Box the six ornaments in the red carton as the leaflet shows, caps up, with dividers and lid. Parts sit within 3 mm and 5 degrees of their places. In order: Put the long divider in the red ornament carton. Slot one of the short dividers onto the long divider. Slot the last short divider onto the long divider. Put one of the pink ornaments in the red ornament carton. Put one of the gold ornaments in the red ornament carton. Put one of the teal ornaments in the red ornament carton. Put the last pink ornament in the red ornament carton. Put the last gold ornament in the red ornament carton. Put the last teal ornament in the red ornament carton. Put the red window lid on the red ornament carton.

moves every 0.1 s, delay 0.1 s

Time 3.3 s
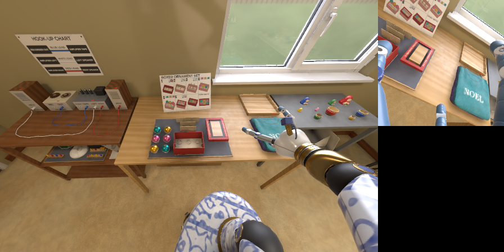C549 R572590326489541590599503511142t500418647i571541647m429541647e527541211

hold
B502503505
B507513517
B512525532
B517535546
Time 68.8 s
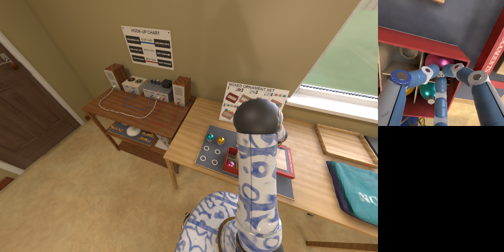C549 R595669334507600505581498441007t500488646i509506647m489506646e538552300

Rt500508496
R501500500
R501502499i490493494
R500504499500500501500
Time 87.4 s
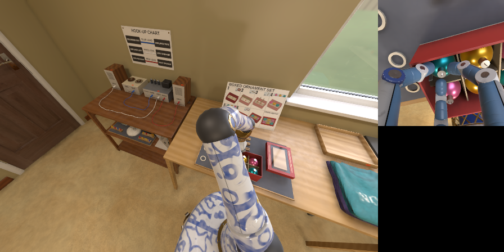C549 R566671345502600498541497409022t500481647i516510646m484510646e516560302

R504478500500501500500t500495500i502501500m498501500
R516479499500505500500t500498500
R527487498500509500500i503501500m497502500
R536494499500512500500t500499500i503501501m497502501
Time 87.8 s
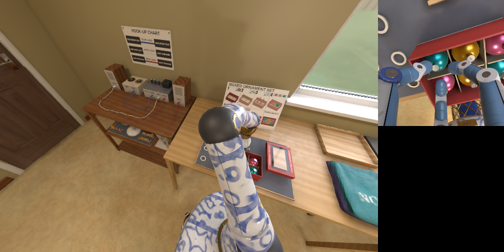C549 R570663345502600498536497407027t500477647i518511646m482510646e518557299

R541498498500513500500t500498500i503502501m497502501
R543500498500514500500t500496500i504502500m496502500
R542500498501514500500t500498500i502501500m498501500
R542500498501513499500t500496500i504502500m496502500e523512516
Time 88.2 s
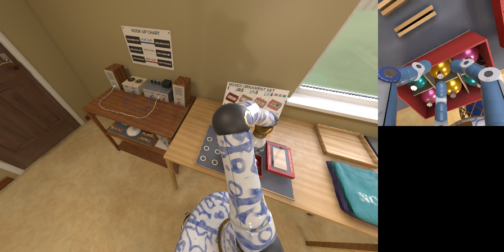C549 R588663344500600498516497401034t500475647i521512647m479512647e527560306

R543500497501514499500t500498500i502501500m498501500e524514516
R543500498501514500500t500495500i505503500m495503500
R543500498501514500500t500499500i502501500m498501500
R542501498501514499500t500494500i505503500m495503500
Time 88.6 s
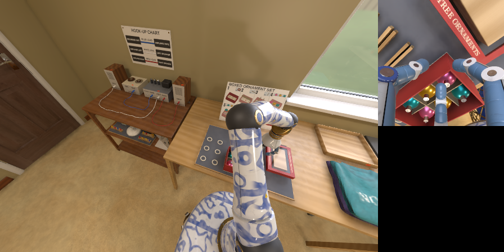C549 R608663343500600498495498400042t500471647i525514647m475514647e539565312

R542501498501513499500t500498500i502501500m498501500
R542500498501513499500t500494500i506503500m494503500
R541500498501514499500t500499500i502501500m498501500
R535500498501512499500t500495500i505503500m495503500
